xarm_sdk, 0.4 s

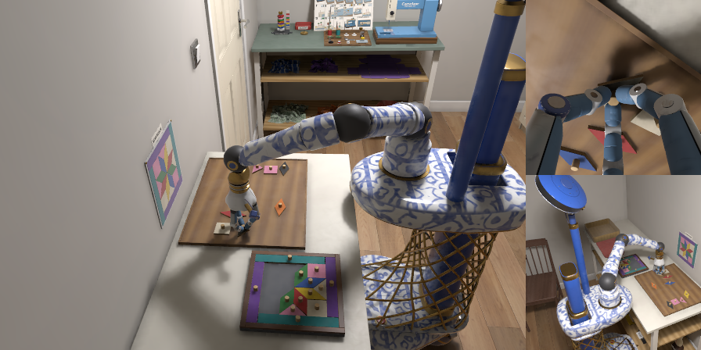R 569 205 830, 0 -1 -100, 100 3 0, 7, tips 0 -11 146, 10 5 146, -10 5 146. Base. Camera 377 1150 1717, 10 -80 -59, -99 -9 -5
arm.set_servo_cartesian([569.0, 204.7, 829.9, 179.7, 0.4, 91.4])
arm.set_gripper_position(42)
arm.move_thumb(0.0, -11.4, 145.9)
arm.move_index(10.3, 5.5, 146.2)
arm.move_middle(-10.1, 5.5, 146.1)
base.move(0.0, 0.0, 0.0)

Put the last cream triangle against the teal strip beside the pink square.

arm.set_servo_cartesian([568.2, 205.7, 846.1, 179.7, 0.4, 91.5])
arm.set_gripper_position(0)
arm.move_thumb(0.0, -3.0, 142.6)
arm.move_index(0.0, 0.0, 140.0)
arm.move_middle(0.2, 0.0, 140.0)
base.move(0.0, 0.2, 0.0)
